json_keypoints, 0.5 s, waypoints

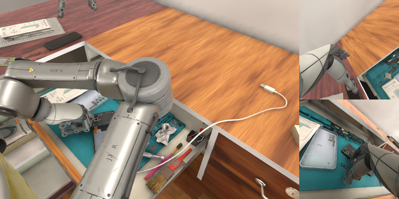R 304 171 820, 5 -1 -100, 96 -28 5, 14, tips 16 29 122, 18 72 124, 7 47 80, -11 43 71. L 499 450 1068, 0 0 -100, -100 0 0, 104, tips 9 10 133, 25 -112 135, 6 -113 135, -11 -113 131. Camera 206 -305 1379, 45 55 -70, 77 -63 0
{"right": {"points": [298.7, 172.8, 939.6, 288.1, 175.9, 818.9, 320.7, 166.4, 820.6], "thumb": [16.2, 29.2, 122.2], "index": [17.8, 71.9, 124.0], "middle": [6.7, 47.0, 80.2], "ring": [-10.9, 43.5, 71.4]}, "left": {"points": [498.9, 450.6, 1188.0, 437.2, 450.3, 1067.9, 560.9, 450.3, 1068.0], "thumb": [8.8, 9.9, 133.1], "index": [24.9, -112.5, 134.8], "middle": [6.4, -112.6, 135.3], "ring": [-11.4, -113.3, 131.3]}}

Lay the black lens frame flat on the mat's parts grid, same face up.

{"right": {"points": [301.0, 177.7, 933.5, 295.7, 179.3, 813.1, 317.8, 172.8, 814.2], "thumb": [17.6, 36.9, 122.2], "index": [18.8, 62.5, 124.2], "middle": [6.6, 46.7, 80.5], "ring": [-10.9, 43.5, 71.8]}, "left": {"points": [499.1, 450.6, 1188.1, 437.2, 450.3, 1068.2, 560.9, 450.4, 1068.1]}}
